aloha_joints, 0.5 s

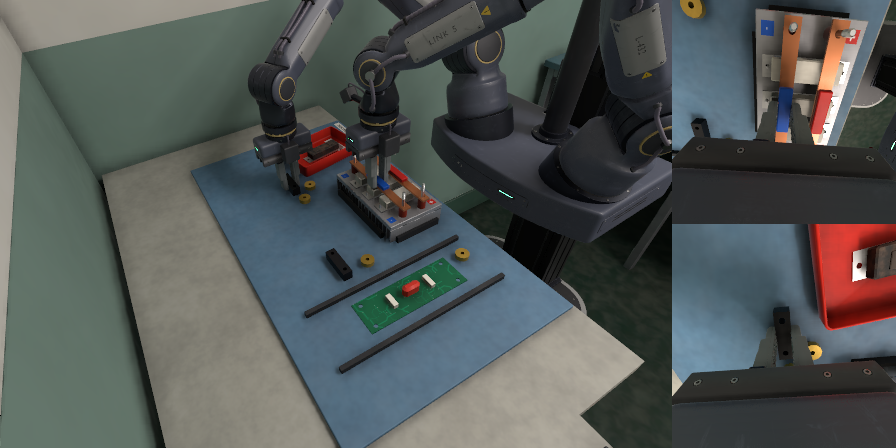R joints 10 46 15 81 -36 59 -67, 551 -222 25, -1 0 -100, -100 3 1, 17. L joints -33 46 6 90 -24 59 -40, 433 -54 82, 0 0 -100, -100 2 0, 15. Torso joints 453. Base. Camera 804 458 551, -34 -65 -68, -85 52 -6
[-0.570, 0.811, 0.097, 1.565, -0.410, 1.024, -0.690, 0.14, 0.169, 0.811, 0.260, 1.422, -0.637, 1.036, -1.167, 0.15, 0.453, 0.000, 0.000, 0.000]

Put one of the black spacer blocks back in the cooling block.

[-0.570, 0.812, 0.096, 1.566, -0.411, 1.022, -0.688, 0.24, 0.169, 0.811, 0.260, 1.421, -0.637, 1.036, -1.167, 0.00, 0.453, 0.000, 0.000, 0.000]
